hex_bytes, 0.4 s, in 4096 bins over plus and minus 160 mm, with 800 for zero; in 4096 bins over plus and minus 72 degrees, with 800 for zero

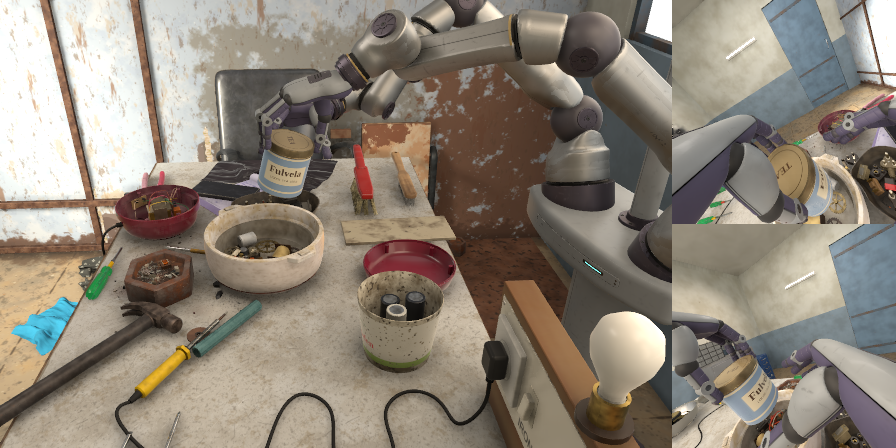R -79 415 1075, -5 46 -88, -96 -27 -9, 106, tips 16 -12 136, 28 115 137, 6 116 138, -18 116 134. L -78 368 981, -26 96 5, 95 25 19, 81, tips 16 -6 138, 27 -102 139, 6 -104 138, -16 -101 134. Camera 628, 0 48 88, 100 0 0

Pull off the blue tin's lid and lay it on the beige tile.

80080080080080080000080080080080080080080080080080080080090984E8D382280A7F4609800800800800800800800800800800800800
